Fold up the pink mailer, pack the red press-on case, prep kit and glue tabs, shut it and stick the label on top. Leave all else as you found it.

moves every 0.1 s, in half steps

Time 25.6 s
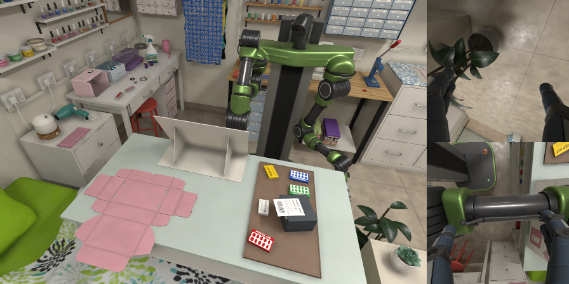C539 R543630531500600500479500402126t500425646i512574647m488574647e530653480 L703787487526588460526533591126t500575645i512426647m488426647e653734574

R501500503
B498496499
B493487498
B485474496
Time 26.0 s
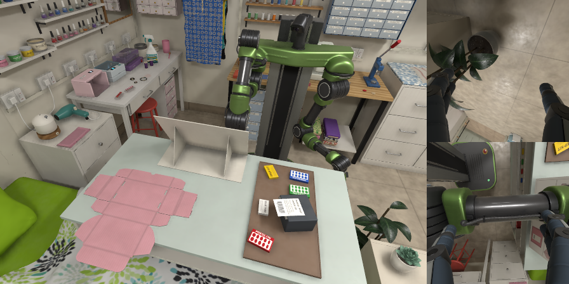C539 R541630533500600501478500402126t500425646i512574647m488574647e528653482 L700788489526588460526533591126t500575645i512426647m488426647e651734575

L496494505 B478462494
B474453493
B471448492
B470448492
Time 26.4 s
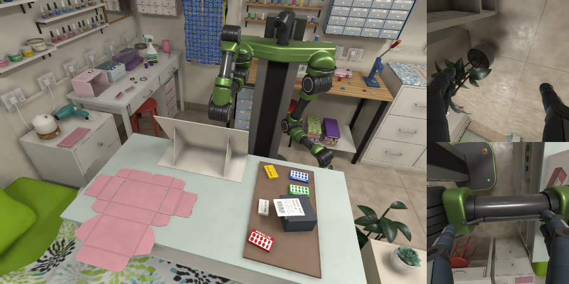C539 R522630551500600500476500403126t500425646i512574647m488574647e510652498 L680787503525588460528533590126t500575645i512426647m488426647e635734589

B472451492
B475456493
R503498499 B480465494
B487477496
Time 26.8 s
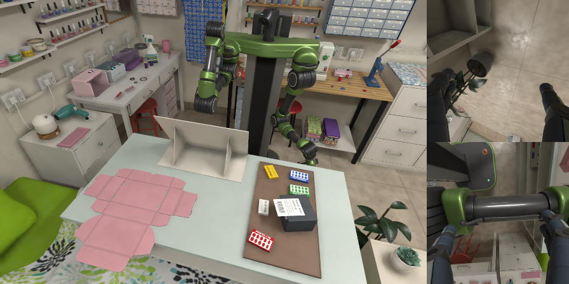C539 R506630566500600500474500403126t500425646i512574647m488574647e493653515 L663787516525588459530533589126t500575645i512426647m488426647e619734603

B495490498
hold
hold
hold
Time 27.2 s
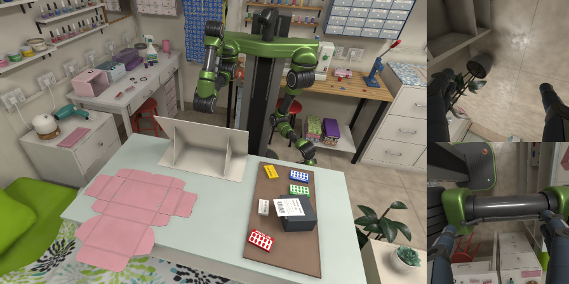C539 R506630566500600500474500403126t500425646i512574647m488574647e491653517 L663788516524588459530533589126t500575645i512426647m488426647e617734605

hold
hold
hold
hold
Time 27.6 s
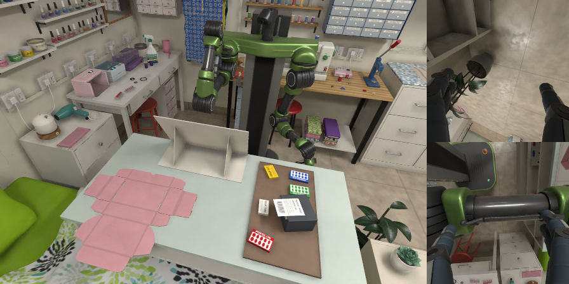C539 R505630567500600500474500403126t500425646i512574647m488574647e490653517 L662787516525588459530533589126t500575645i512426647m488426647e617734605

hold
R501496503 L500496500
R501488503e500490500 L499488502e500490500
R501478503e500480500 L499478502e500478500
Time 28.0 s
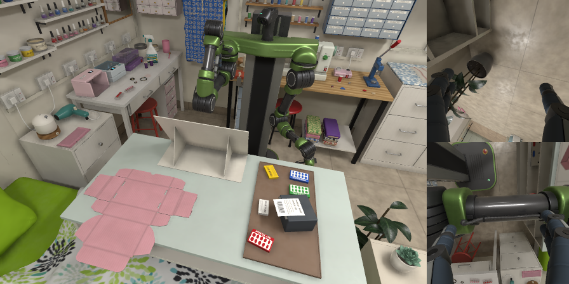C539 R505629567500600500474500403126t500425646i512574647m488574647e490652517 L662786516525588459530533589126t500575645i512426647m488426647e617734605

R501466503e500468500 L501466503e500466500
R501458503e500460500 L502458501e501458498
R499448502e500450500 L502448501e501452498
R499440502e498442499 L500440500e501448498
